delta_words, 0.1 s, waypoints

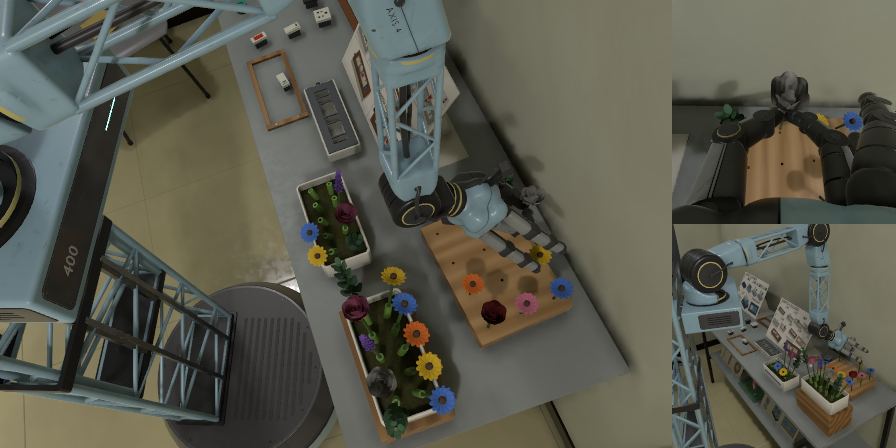R 211 912 437, 75 64 17, 25 -4 -97, 0, tips 0 -12 176, 30 103 172, 0 11 178, -30 108 170. Camera 1094, -14 90 42, 99 16 0

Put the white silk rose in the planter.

R right 0 cw 1t500504498i500497501m500493497r500498501
